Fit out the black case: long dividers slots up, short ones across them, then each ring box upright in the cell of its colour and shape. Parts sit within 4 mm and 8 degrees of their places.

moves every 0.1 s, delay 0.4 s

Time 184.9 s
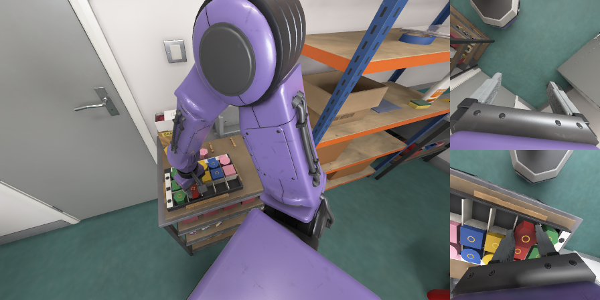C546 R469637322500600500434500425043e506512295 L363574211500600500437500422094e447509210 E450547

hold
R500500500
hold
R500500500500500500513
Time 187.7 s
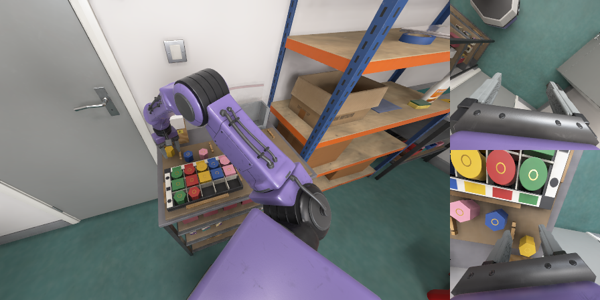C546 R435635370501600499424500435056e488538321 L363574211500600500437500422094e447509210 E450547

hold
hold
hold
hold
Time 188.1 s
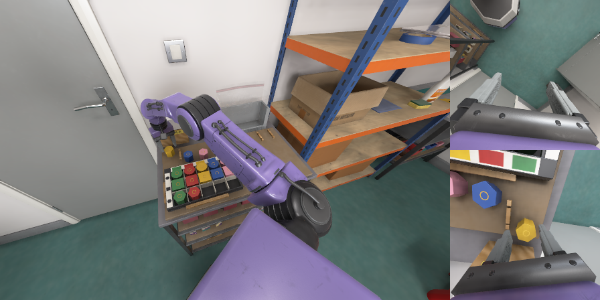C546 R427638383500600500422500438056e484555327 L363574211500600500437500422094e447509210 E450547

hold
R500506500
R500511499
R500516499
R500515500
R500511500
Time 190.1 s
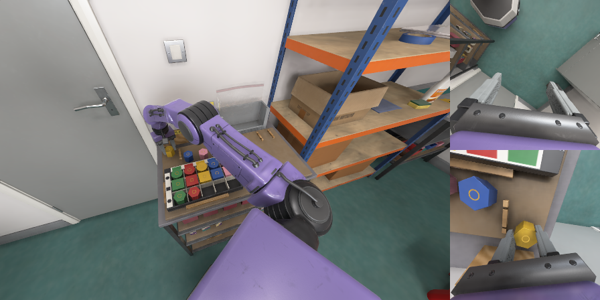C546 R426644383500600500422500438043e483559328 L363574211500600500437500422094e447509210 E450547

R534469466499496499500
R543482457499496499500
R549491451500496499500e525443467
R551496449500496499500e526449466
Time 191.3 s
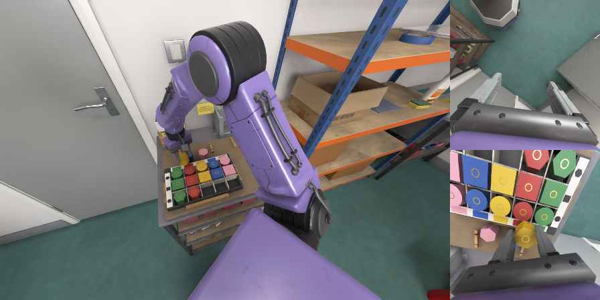C546 R456627354500600501428500431043e501518309 L363574211500600500437500422094e447509210 E450547

R539508461500496499500
R528511472
R516511484
R507509494
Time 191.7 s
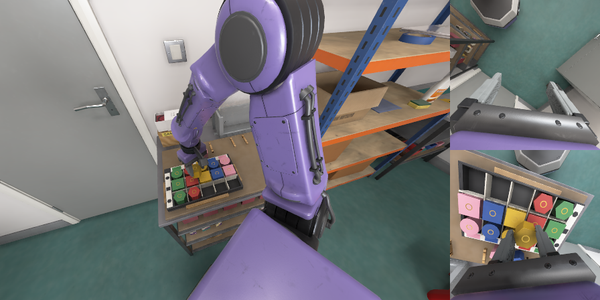C546 R470627340499600500431500427043e512510299 L363574211500600500437500422094e447509210 E450547

hold
R500503500
hold
hold
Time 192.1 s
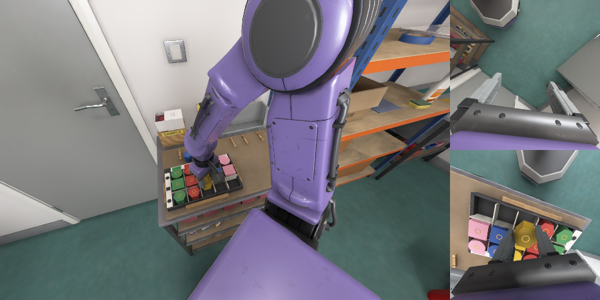C546 R482630328500600500434500425043e518507294 L363574211500600500437500422094e446509210 E450547

hold
R500507500
R500515500
R500522500
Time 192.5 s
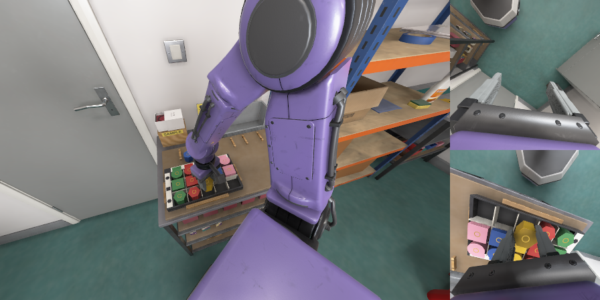C546 R483632327500600500434500425043e517507294 L363574211500600500437500422094e447509210 E450547

R499524500
R499523500
R500521500
R500514500
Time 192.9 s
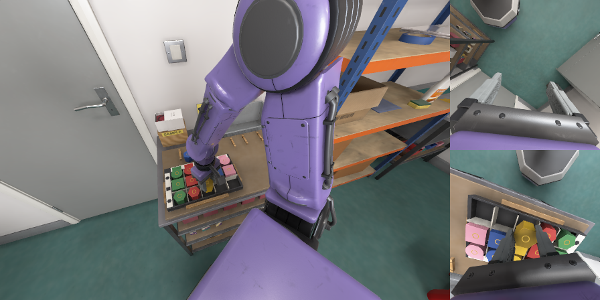C546 R483633327500600500434500425043e516508296 L363574211500600500437500422094e447509210 E450547

hold
hold
hold
hold
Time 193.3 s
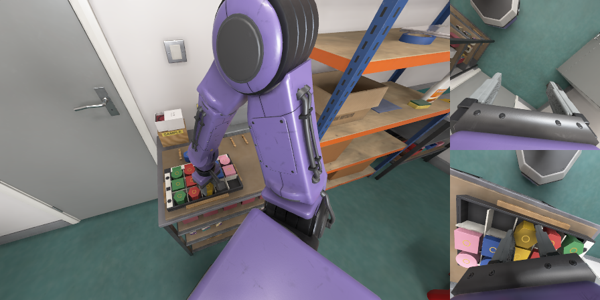C546 R483642327500600500434500425043e510511301 L363574211500600500437500422094e447509210 E450547

R500500500500500500513
hold
hold
hold
R500497500
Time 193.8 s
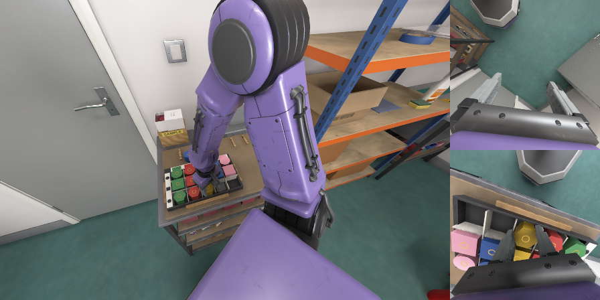C546 R483643327500600500434500425043e509512302 L363574211500600500437500422094e447509210 E450547

R500491500
R500488500
hold
hold
hold
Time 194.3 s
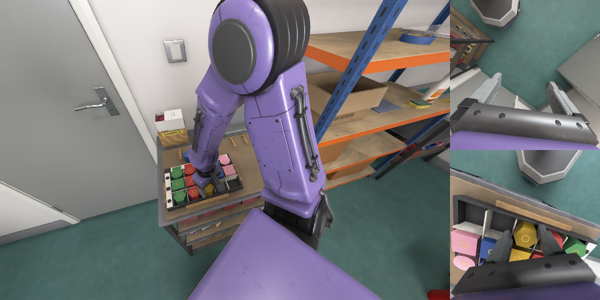C546 R483643327500600500434500425056e509512302 L363574211500600500437500422094e447509210 E450547

hold
R500499500
R500496499e501496500 L500496500e500497500
R501489499e501490500 L500490500e500490500
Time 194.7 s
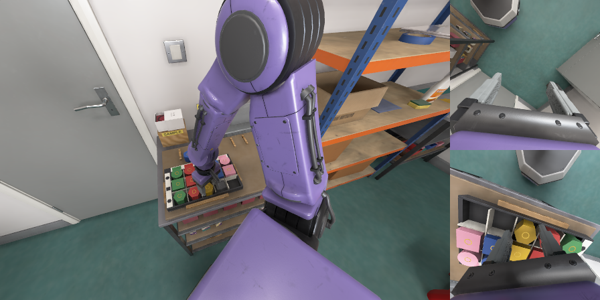C546 R483640327500600500434500425056e511511300 L363574211500600500437500422094e446509210 E450547

R500481500e500481500 L500481500e500481500
R500473500e501474499 L500473500e500475499
R500466500e504470496 L501466500e501471498
R500467500e503470497 L501467499e501471499
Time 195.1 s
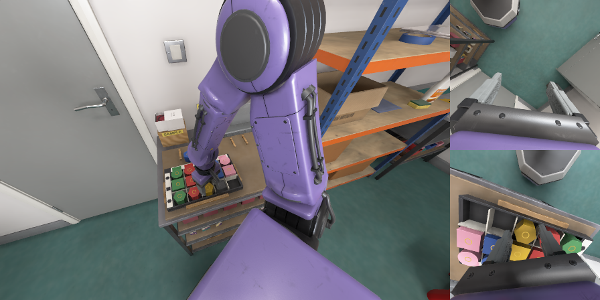C546 R483640327500600500434500425056e511511300 L363574211500600500437500422094e447509210 E450547

R500468500e502470497 L501467499e500471499
R501471500e500472500 L500471499e500472500
R500472500e500472500 L499472500e500472500
R500472500e500472500 L499472501e500472500
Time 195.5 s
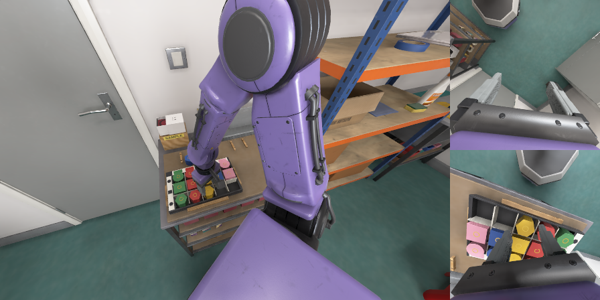C546 R483638327500600500434500425056e512511299 L363573211500600500437500422094e447510210 E450547

R500472500e500472500 L500472500e500472500
R500473500e499473501 L501473500e500472500
R500473500e499473501 L501473500e500472500
R500475500e497474503 L500475500e500472501
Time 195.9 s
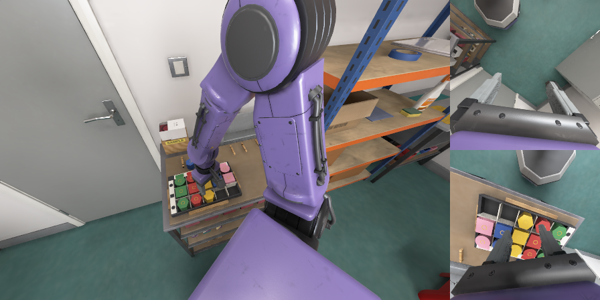C546 R483638327500600500434500425056e512511299 L363572211500600500437500422094e447510210 E450547

R500480500e495476505 L500480500e499474502
R500488500e495484505 L500488500e499482502
Re497492503
R500498500
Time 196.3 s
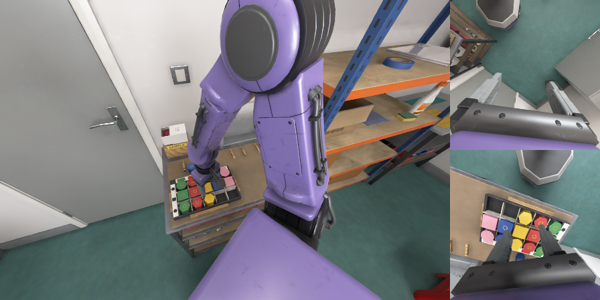C546 R483638327500600500434500425056e512511299 L363572211500600500437500422094e447510210 E450547

hold
hold
R493506511500504500500
R485513524500508500500
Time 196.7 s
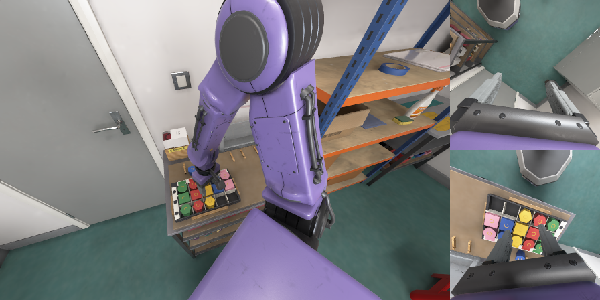C546 R483640327500600500434500425056e511511300 L363574211500600500437500422094e447509210 E450546

R476522539500514500500
R470527549500517500500
R467531554500519500500
R465532556500520500500
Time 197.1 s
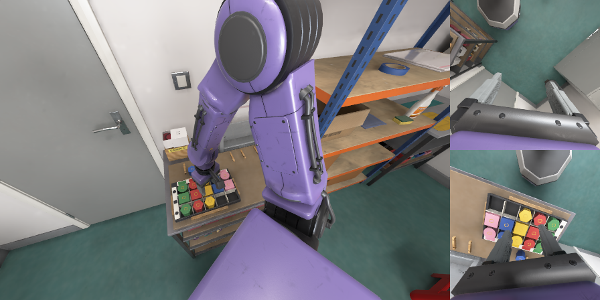C546 R482640329500600500433500426056e510511301 L363574211500600500437500422094e446509211 E450547

R466532556500520501500
R465532557501520501500
R465533557501520501500
R466533556501520500500
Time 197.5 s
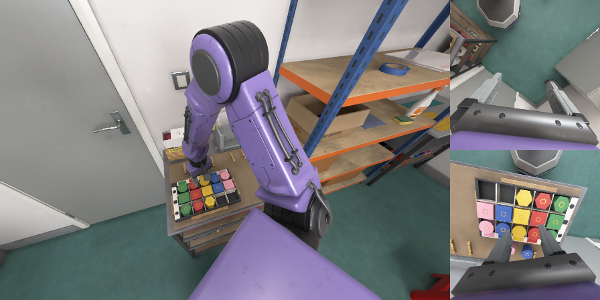C546 R472649343501600499421500439056e501520310 L363574211500600500437500422094e447509210 E450547

R470533549501518500500
R475531540501516501500
R484524525
R491516513501506501500
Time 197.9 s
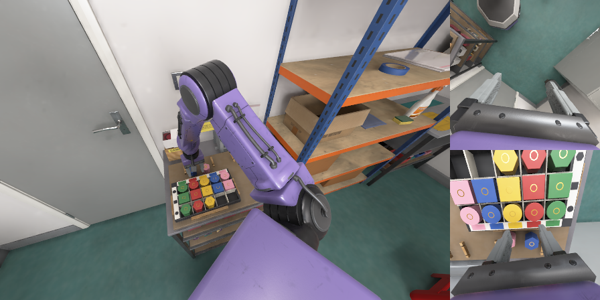C546 R462658359500600499410500456056e491535321 L363574211500600500437500422094e447509210 E450547

hold
hold
hold
hold
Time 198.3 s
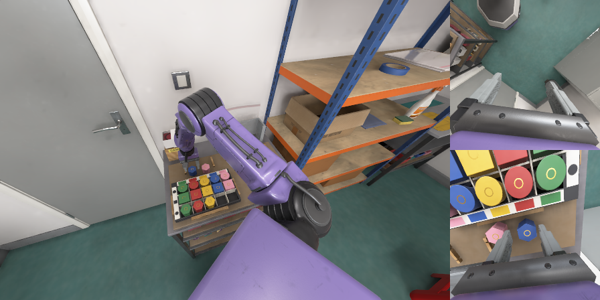C546 R454669373500600499404500472056e486551327 L363574211500600500437500422094e447509210 E450547

hold
R500504500
R499509500
R499514499
R499516500
R500513500
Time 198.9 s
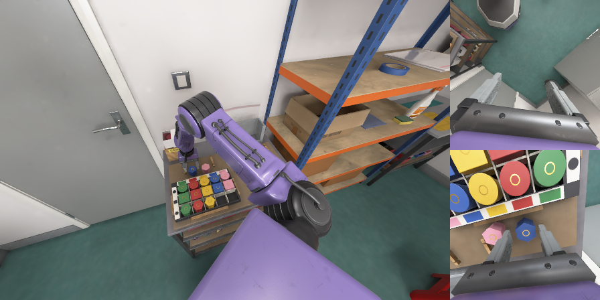C546 R453670374500600500403500474056e485553328 L363574211500600500437500422094e447509210 E450547

hold
hold
hold
hold
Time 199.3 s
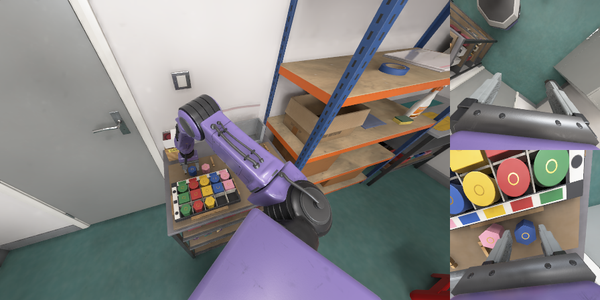C546 R452674374500600500403500474056e484556329 L363574211500600500437500422094e447509210 E450547

R500500499500500500482
R500500500
hold
hold
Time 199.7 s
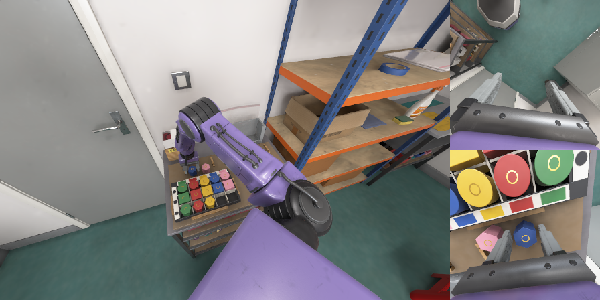C546 R452676374500600500403500474056e484557329 L363574211500600500437500422094e447509210 E450547

R500492500
R500477500
R505463495500497500500
R514455486500493500500
R526459474499488500500
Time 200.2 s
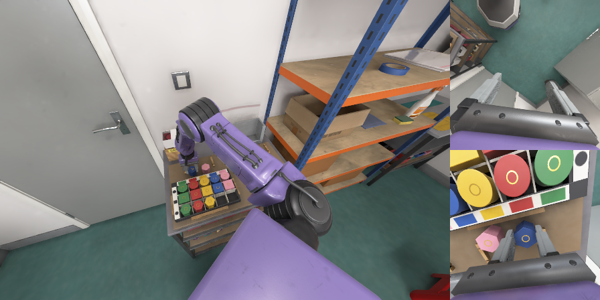C546 R452676374500600500403500474043e484557329 L363574211500600500437500422094e447509210 E450547

R538471462499484500500
R547484454499482500500
R552493449499480499500
R554498447500480499500
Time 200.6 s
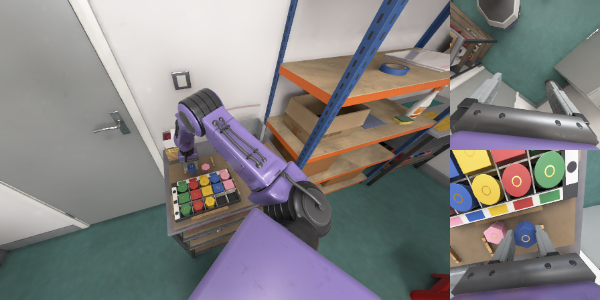C546 R454667373500600500404500472043e486549327 L363574211500600500437500422094e447509210 E450547

R554499447500480499500
R554500446500480500500
R554500447499480500500
R550503451499481500500
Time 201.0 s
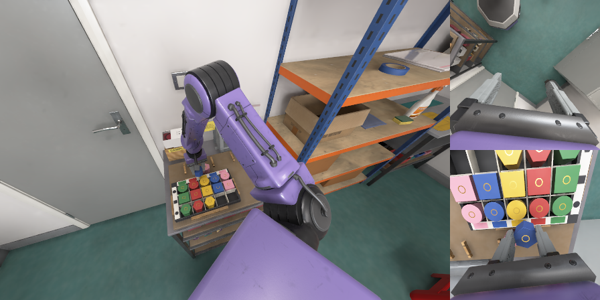C546 R467659360499600500411499455043e494534323 L363574211500600500437500422094e447509210 E450547

R542507459499484499500
R529510471499488499500
R516510484
R507508493 L499500500
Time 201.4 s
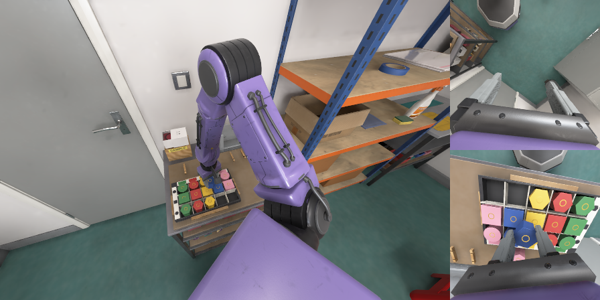C546 R484659344499600500423500436043e502525321 L363574211500600500437500422094e447509210 E450547

R502505498
hold
hold
hold
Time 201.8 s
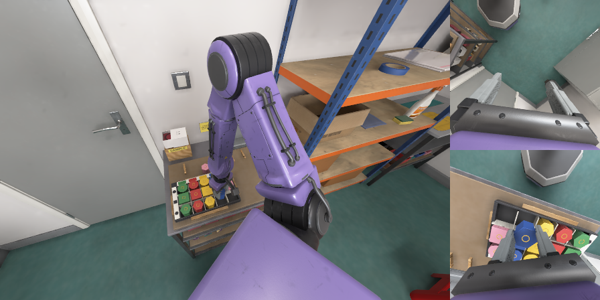C546 R496662333500600500434500425043e505524321 L363574211500600500437500422094e446509210 E450547

hold
R500508500
R500515500
R500522499
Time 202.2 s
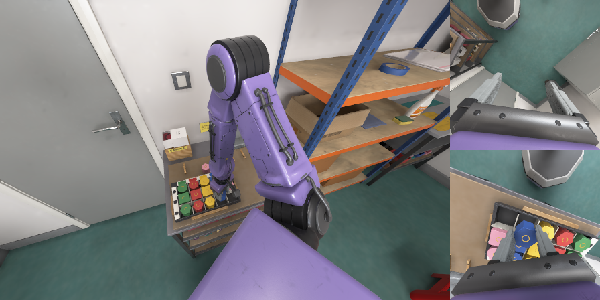C546 R496663332500600499434500424043e504525322 L363574211500600500437500422094e447509210 E450547

R500524500
R500524499
R500522499
R500515499
R501508499501500500500
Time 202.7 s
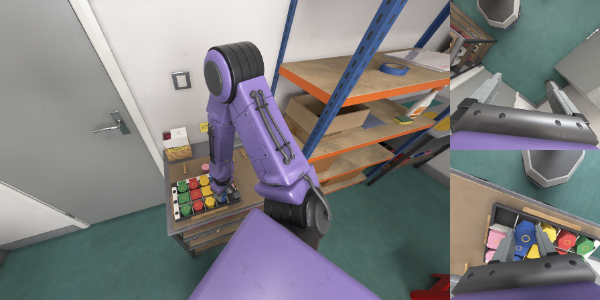C546 R496667332500600499434500424043e502528325 L363574211500600500437500422094e447509210 E450547

hold
hold
hold
hold
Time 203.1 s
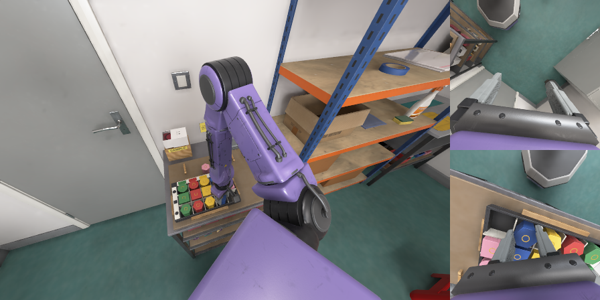C546 R496674332500600499434500425043e499535329 L363574211500600500437500422094e447509210 E450547

R500500501500500500513
hold
hold
hold
